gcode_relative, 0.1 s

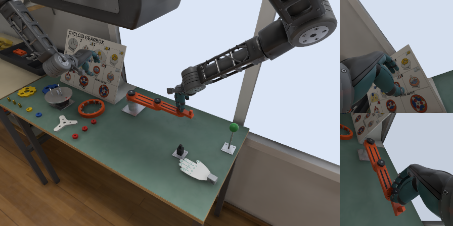R 284 -30 934, -1 -1 -100, 72 69 -1, 20, tips 15 29 125, 25 62 126, 6 66 125, -10 43 55. L 221 399 1019, 50 15 -85, -81 -25 -53, 52, tips 15 -14 124, 24 -81 126, 7 -80 125, -10 -40 66. Base. Camera -370 -406 1555, 63 41 -66, 55 -84 0

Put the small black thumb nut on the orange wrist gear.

T1 G91 G1 X0.0 Y0.0 Z0.0 A0.0 B0.0 C0.0 S26.2
T2 G91 G1 X0.0 Y0.0 Z0.0 A0.0 B0.0 C0.0 S52.2
